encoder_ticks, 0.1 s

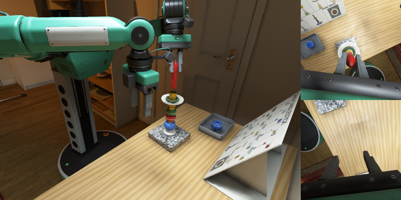R joints 111 45 -106 83 -75 92 148, 661 -322 276, -1 0 -100, 93 -38 -1, 60. L joints 101 6 -81 71 91 -85 19, 673 -101 335, 22 -24 -95, -73 -68 0, 20. Torso joints 609. Base. Camera 911 -690 541, -44 76 -48, 86 51 2
3316,2566,846,2995,1194,3092,3732,60,3197,2118,1128,2859,3081,1078,2267,20,609,0,0,2048

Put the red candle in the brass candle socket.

3316,2564,847,2994,1194,3092,3734,60,3197,2120,1128,2861,3081,1078,2266,18,609,0,0,2048
